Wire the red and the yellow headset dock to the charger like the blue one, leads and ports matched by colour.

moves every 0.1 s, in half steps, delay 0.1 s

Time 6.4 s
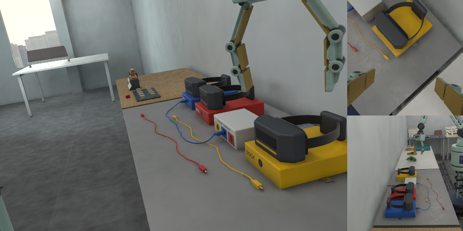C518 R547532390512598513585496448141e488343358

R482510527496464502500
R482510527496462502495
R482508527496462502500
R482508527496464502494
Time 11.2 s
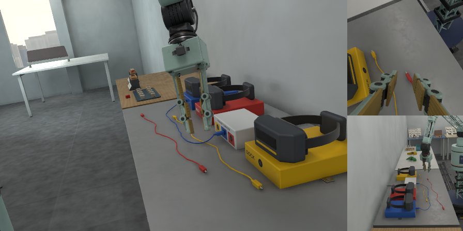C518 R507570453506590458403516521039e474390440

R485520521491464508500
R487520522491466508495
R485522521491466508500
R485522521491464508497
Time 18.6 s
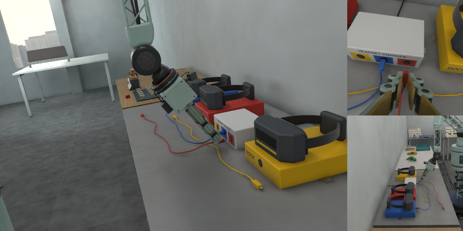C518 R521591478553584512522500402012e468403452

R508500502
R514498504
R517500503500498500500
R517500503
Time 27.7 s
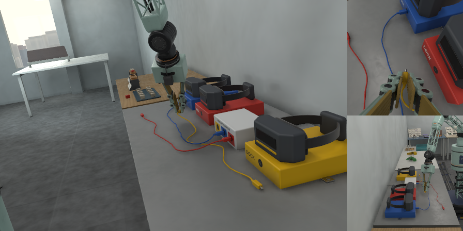C518 R494584549509590543595505471012e462406456

R509508433490538497500
R510506434491536495500
R512506435495536493500
R509512424495538493500
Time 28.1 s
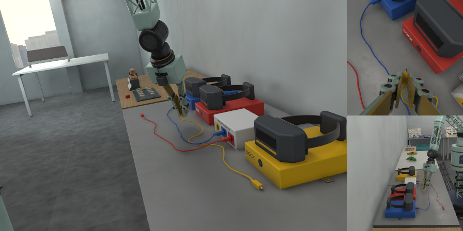C518 R497584536520592534584501446012e458402455

R516504433498540492500
R516504433499540490500
R515506430497540489500
R517506436500540488500
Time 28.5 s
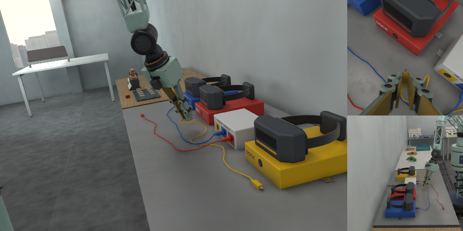C518 R500584522533590527566498425012e454400455

R524508440501538487500
R527510449504536486500
R534516462506538485500
R540522475509536484500
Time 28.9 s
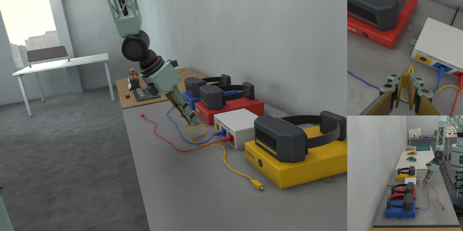C518 R505586510547586518542497409012e452403458

R542526487508530486500
R538524499509522489500
R523514504507512492500
hold
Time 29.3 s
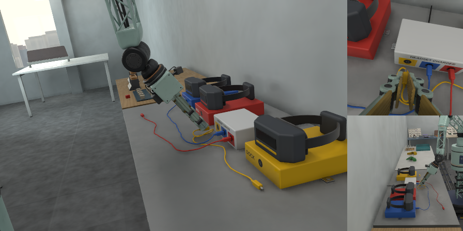C518 R513591508556582513523500403012e453410461

hold
R500500500
hold
hold
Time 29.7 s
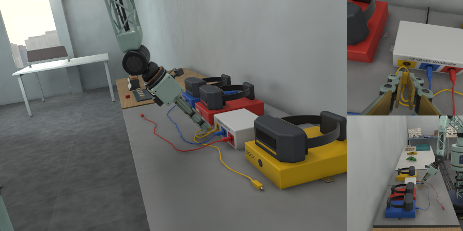C518 R514591508558581514523500403012e453411462

hold
R508500502
R516500505
R518502506
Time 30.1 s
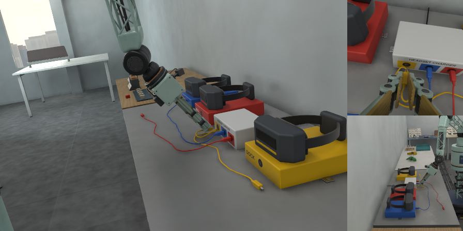C518 R515591509558581513522500403012e454411461

R514500504
R508500502
hold
hold
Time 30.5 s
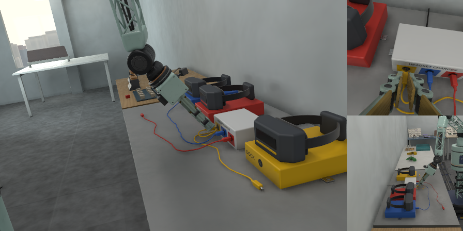C518 R517591509557581514523500403012e456411461

hold
R506500501
R512500503
R518500506
R519500504
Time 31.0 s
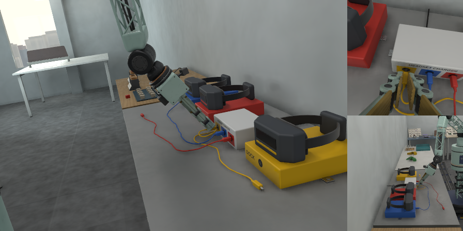C518 R518591509557581513523500403012e457411461

R520500505
R519500507
R516500505
R513500505
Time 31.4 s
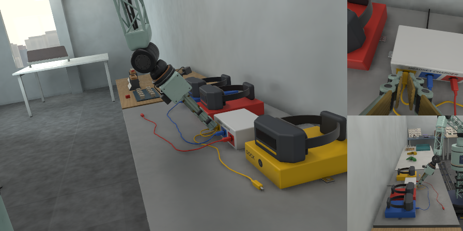C518 R520591510556582513523500403012e458411460

R503500502
R496500500
R494500499
hold
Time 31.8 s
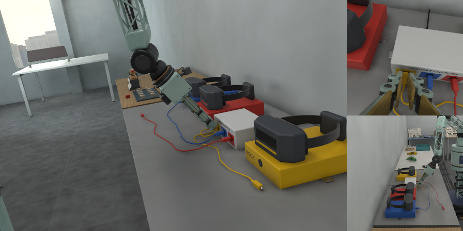C518 R520591510558580515523501403012e457412461

hold
R501500498
R503500499500500500518
hold
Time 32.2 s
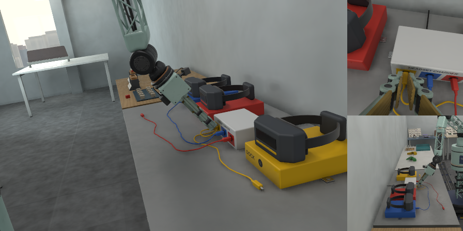C518 R520591510558580515523501403012e457412461

R502500501
R502500501
hold
hold
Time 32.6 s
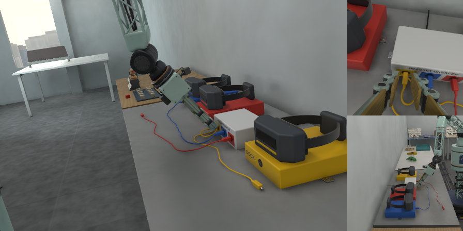C518 R520591510558581513522500403030e457412461

hold
hold
R490484497
R477464491502504501500
R469446473502514501500
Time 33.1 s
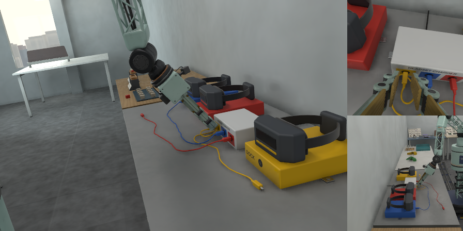C518 R518587509558581514522501402030e455408460

R470444452502526501500
R486466436502532501500
R507490425499536502500
R522504423496538502500
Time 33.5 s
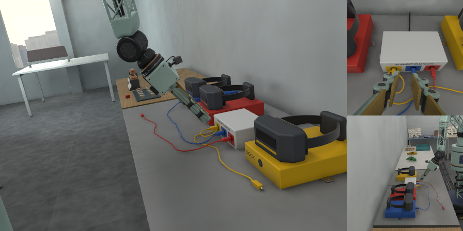C518 R515580496559581503501504400030e452400456

R522506423496540502500
R521506424499540502500
R523508425497538501500
R522508427496538502500
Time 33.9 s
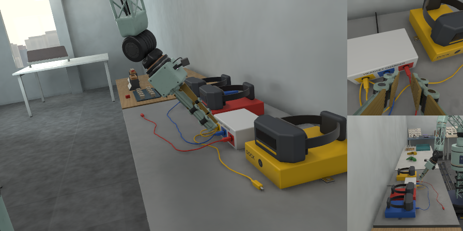C518 R519581480556582487473504404030e458400454

R521508429498540503500
R521506429499538502500
R520506430497538501500
R518506434497538501500
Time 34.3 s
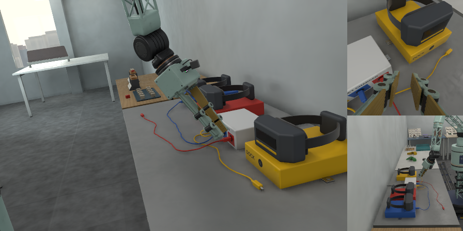C518 R524582465549583472447503415030e465401452

R519508435498538503500
R518506437498538503500
R518506437499538502500
R517506438499536502500
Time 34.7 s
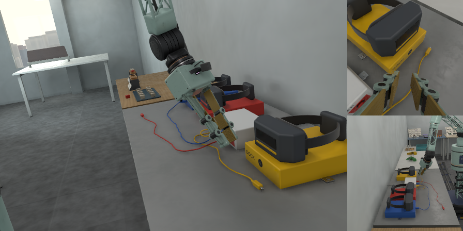C518 R527583451538583460425502434030e475403448

R517506438501536503500
R517506438501538503500
R517504443500536504500
R513504457498528503500
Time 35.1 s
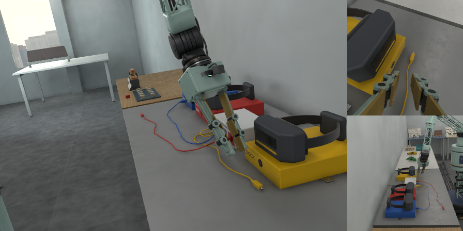C518 R531584438524585452410501456030e486403441

R508502470499518502500
R502500485500510500500
hold
hold
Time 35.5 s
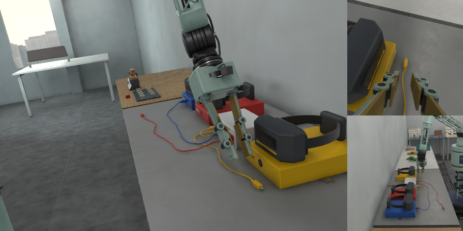C518 R532585433519585450406500465030e490404439

hold
R509512480498496499497
R517524459498496499493
R524538442500496500500
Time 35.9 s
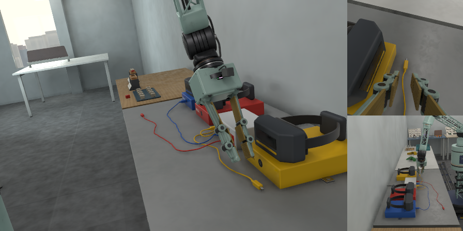C518 R534587429520584450407500463030e492406438

R525542441503494499500
R518540457
R508530479500498500500
R502518497
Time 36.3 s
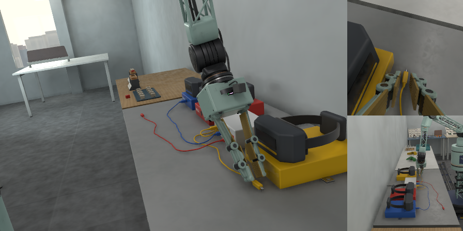C518 R538596420521585451408500461023e499411436

R500508500
hold
R500502500
hold
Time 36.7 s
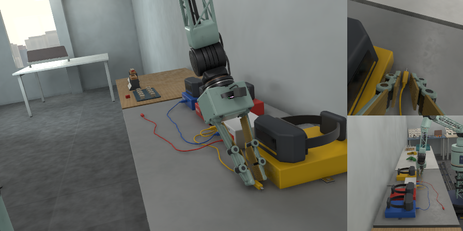C518 R538597420521585451408500461023e499412436

R500500500500502500477
hold
R500500500500500500500
hold
hold
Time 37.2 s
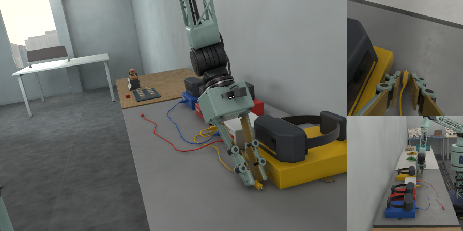C518 R538597420521585451408500461023e499412436

hold
hold
hold
hold
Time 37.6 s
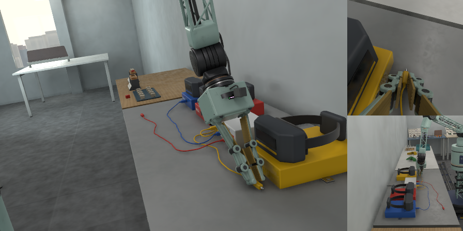C518 R538597420521585451408500461012e499412436

hold
R499474502498490499500
R499452502496480495500
R494450503494472494500
R491466504490466494500
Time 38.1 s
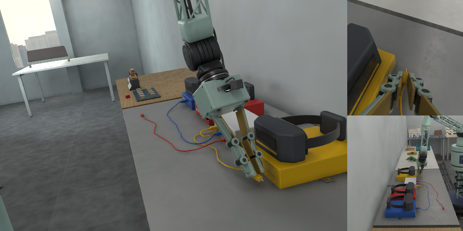C518 R537589420529583453414501449012e494405436

R490478506487464495500
R488482505489464496500
R488490505489464498500
R487492506489464498500
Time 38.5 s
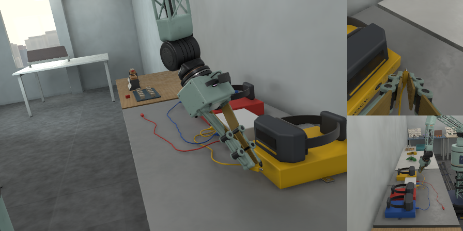C518 R535585421543579457431498428012e486402441

R487494506489462498500
R487496506491462499500
R485498505493464500500
R484500507494464503500
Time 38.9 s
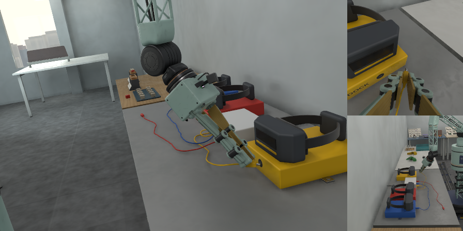C518 R532584423555576466454493411012e481402444

R484500507495464504500
R484500507497464505500
R486502508499462506500
R488504509500462507500
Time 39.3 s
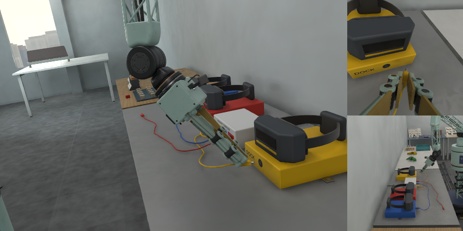C518 R528585425560577480481489402012e479401444

R490506510504464509500
R493508512505464512500
R502514513508464514500
R510520515513466514500
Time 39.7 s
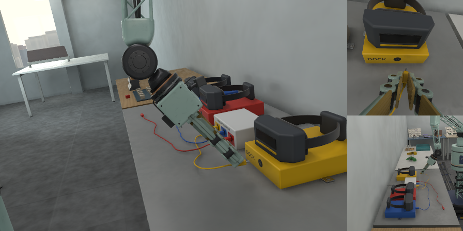C518 R527587427558581498509491401012e485400440

R524524514514474513500
R532522512513484510500
R524514507
hold
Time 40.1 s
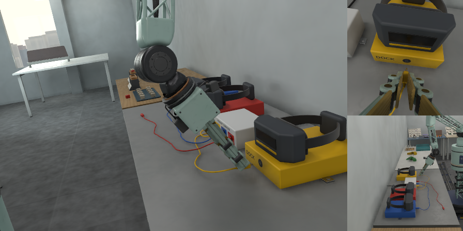C518 R531591430552585511522499402012e497402432

hold
R503500499501500498500
hold
hold
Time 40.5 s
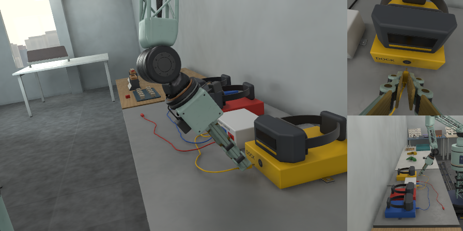C518 R532591430552584512522500403012e498402432

R509502501
R517502503
R520500505
R518498506500498500500
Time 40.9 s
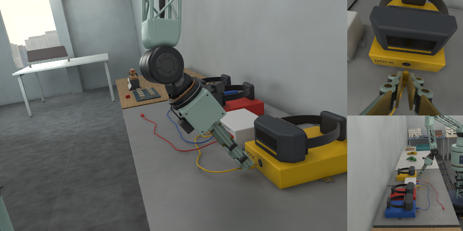C518 R535591430552584512522500402012e499402430

R516500505
R514500504
R514500504
R519500504
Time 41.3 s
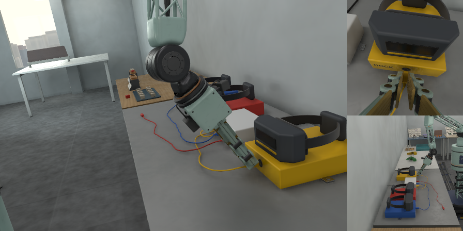C518 R537591431552585512523500403012e501402429

R520500505
R520500505
hold
R514500504
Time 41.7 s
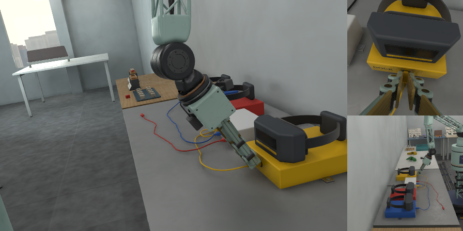C518 R538591431550586512523500403012e502401427

R505500503
R496500500
hold
R497500498
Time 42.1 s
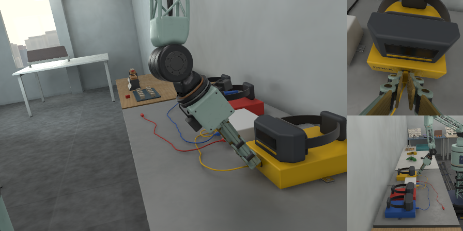C518 R538591431553584513523501403012e501403429

hold
hold
R498500499
R503500499499500502518
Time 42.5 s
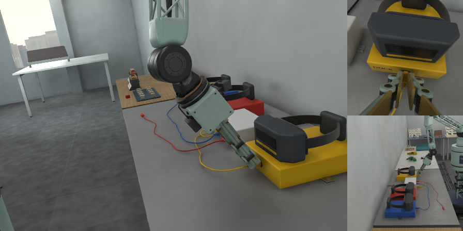C518 R538591431553584513523500403012e501402429

hold
hold
hold
hold
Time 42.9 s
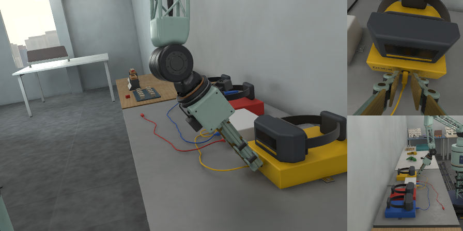C518 R538591431552585512523500403030e501402428

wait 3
R486478496496496500500
R470458496490490501500
R451444513485480503500
R439448534481474505500
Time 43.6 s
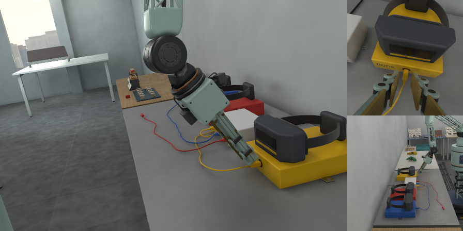C518 R533584432550586511531494405030e494393428

R437466565481470505500
R442490589483468506500
R448504602487470506500
R448502602490470506500
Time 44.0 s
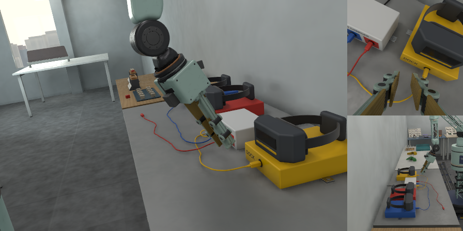C518 R520580449545589511552484416030e478387434

R448502602492468507500
R448506602495470509500
R449504600497470510500
R449502600497470510500
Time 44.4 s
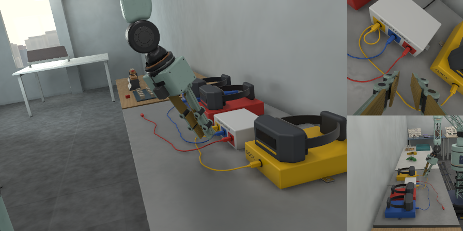C518 R508580471538591514570481431030e467387441

R450504603499470509500
R449502604501470510500
R450502603501470510500
R450502603503470511500
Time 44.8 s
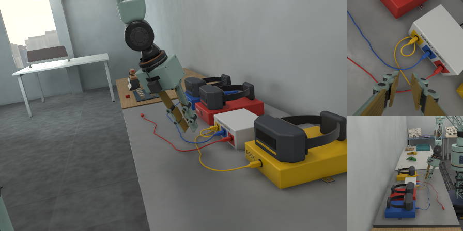C518 R497581492529594519584484448030e459389446

R451502604506470510500
R452500606507470511500
R451500608507470511500
R452498606508470509500
